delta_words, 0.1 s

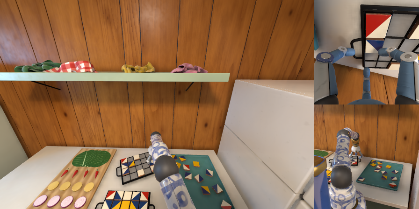R -31 710 685, -9 97 25, -99 -11 9, 60, tips 0 -39 141, 34 20 140, -32 19 139. Base. Camera 767, 0 35 94, 100 0 0

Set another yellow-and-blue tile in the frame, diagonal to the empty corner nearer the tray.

R right 42 up 8 away 9 tipaway 1 open 1t500501499i500500500m499500500 B500500500
